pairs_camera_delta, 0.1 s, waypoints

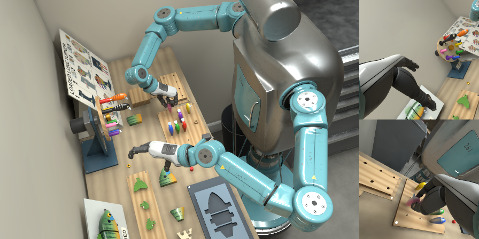R -42 -62 1477, 8 62 78, 100 -3 -7, 4, tips 15 32 124, 16 58 125, 7 44 70. L -90 128 1084, -44 48 76, 87 44 23, 96, tips 15 12 123, 21 -106 124, 4 -106 125. Base. Camera 1182, -8 -62 -78

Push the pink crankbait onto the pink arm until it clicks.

R: position x=-12 y=-16 z=-26 grip=-4 thumb thumb_x=+1 thumb_y=+11 thumb_z=-3 index index_x=+2 index_y=-13 index_z=-5 middle middle_x=+0 middle_y=+0 middle_z=-3 | L: position x=+0 y=+0 z=+0 rotation rx=-0.1 ry=+0.2 rz=-0.1 | base forward=+0 left=+0 turn_left=+0.0
